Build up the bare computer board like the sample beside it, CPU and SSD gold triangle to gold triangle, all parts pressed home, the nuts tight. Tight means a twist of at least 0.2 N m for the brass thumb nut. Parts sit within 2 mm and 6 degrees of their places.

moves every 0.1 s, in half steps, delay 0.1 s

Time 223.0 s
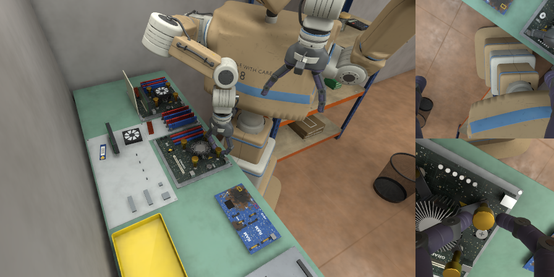C545 R515663397500600500586500450024t500479644i500520645e472566415 L558591378500600500410500544126t500575646i500426647e615522388

R499498502500386500500
R501498503500386500500e511480504
R501498504500386500500t500500501i500502500
R499496502500386500500t500499501i500503500
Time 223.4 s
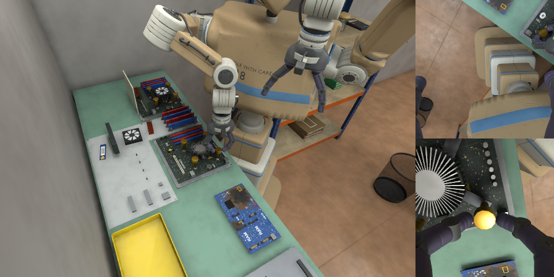C545 R515663397500600500596500529024t500479644i500520645e474562416 L558591378500600500410500544126t500575646i500426647e615522388

R499498502500386500500t500498501e513480506
R499498502498386499500t500498501i500502501
R499498504498388499500t500498501i500502501
R499496504500388500500t500498501e515480507
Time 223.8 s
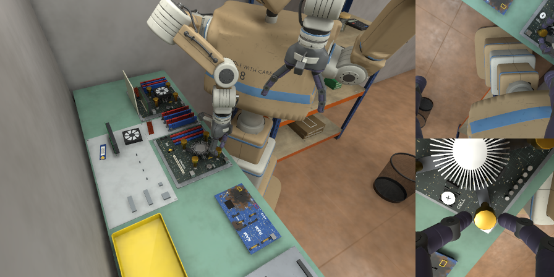C545 R515663397500600500543500590029t500477645i500523646e477558417 L558591378500600500410500544126t500575646i500426647e615522388

R499496502500386500500
R501498503500386500500e504496501
R501498503500388500500t500499500
R499498502500386500500e494506498
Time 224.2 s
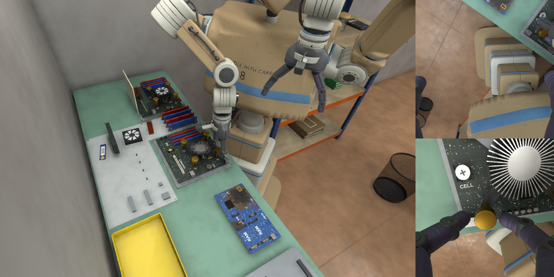C545 R515663397500600500463500593031t500476646i500524646e479555418 L559591378500600500410500544126t500575646i500426647e615522388

R499498502501388498500
R499498502501390498500e494504498
R499496502498388499500
R501498503498386499500e498500499
